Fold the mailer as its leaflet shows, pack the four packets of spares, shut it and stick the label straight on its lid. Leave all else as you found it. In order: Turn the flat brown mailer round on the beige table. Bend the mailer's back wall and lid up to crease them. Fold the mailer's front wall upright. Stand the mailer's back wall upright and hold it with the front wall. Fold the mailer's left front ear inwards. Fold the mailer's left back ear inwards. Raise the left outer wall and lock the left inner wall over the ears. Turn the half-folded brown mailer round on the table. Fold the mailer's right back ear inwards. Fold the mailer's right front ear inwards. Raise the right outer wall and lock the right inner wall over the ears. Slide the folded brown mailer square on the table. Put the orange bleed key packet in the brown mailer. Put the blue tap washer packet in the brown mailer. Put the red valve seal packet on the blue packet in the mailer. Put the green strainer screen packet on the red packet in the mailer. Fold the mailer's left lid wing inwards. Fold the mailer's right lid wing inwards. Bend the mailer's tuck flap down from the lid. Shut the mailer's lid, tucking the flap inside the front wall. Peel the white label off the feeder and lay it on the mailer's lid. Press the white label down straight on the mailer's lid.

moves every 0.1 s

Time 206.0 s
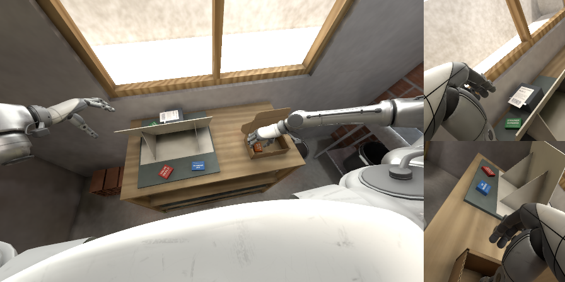C558 R565658347493600501400493503054t513515634i524585635m507586635r488587632e642551305 L400601341524595519472525407100t509507634i525391636m506391635r489390632e349526233 E489558

R483500489501510499500
R482500488501510500500
R478500484501511500500
R476501482501513499500
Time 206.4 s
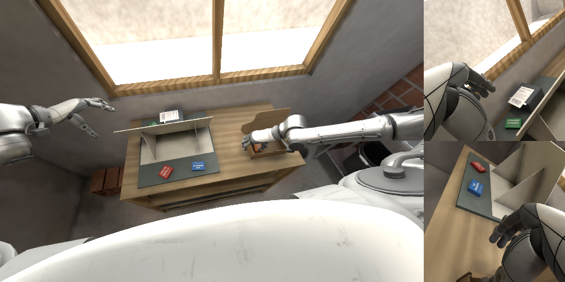C558 R557658342495600503402494517054t513515634i524585635m507586635r488587632e644555301 L400602340524595519472525407100t509507634i525391636m506391635r489390632e350526233 E489558

R475502483502515498500
R472502483502517498500
R469502483502519498500
R467501485502520497500
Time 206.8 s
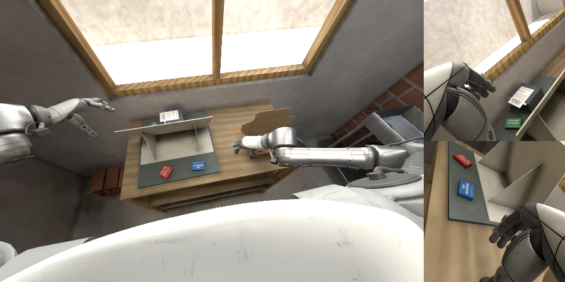C558 R544658334499600505410497542054t513515634i524585635m507586635r488587632e644578289 L400602341524595519472525407100t509507634i525391636m506391635r489390632e349526233 E489558

R467501486502521497500
R466502487502520497500
R465502487502520497500
R465502489502520496500
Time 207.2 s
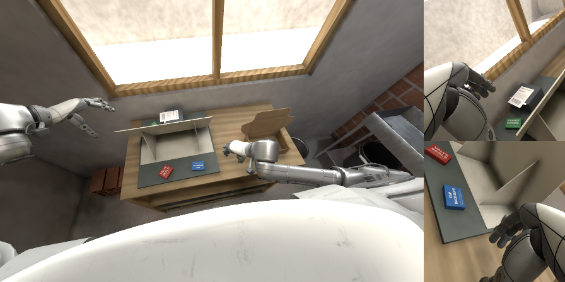C558 R529658329504600507425499566054t513515634i524585635m507586635r488587632e632604281 L400602341524595519472525407100t509507634i525391636m506391635r489390632e349526233 E489558

R464502491501520496500
R464502493501520496500e442548497
R463502494501519496500
R463502495501519496500
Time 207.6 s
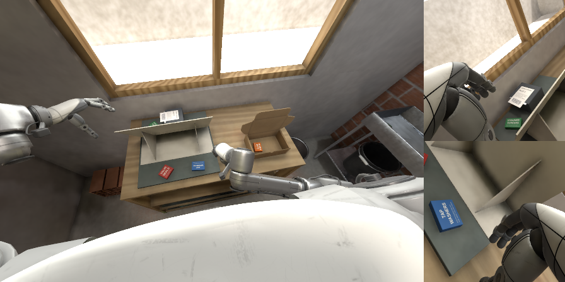C558 R514659327511599506446501584054t513515634i524585635m507586635r488587632e609624279 L400602341524595519472525407100t509507634i525391636m506391635r489390632e350526233 E489558

R462502497501519496500
R462502497501519497500
R462502497501519497500
R462501497502519497500e434514500
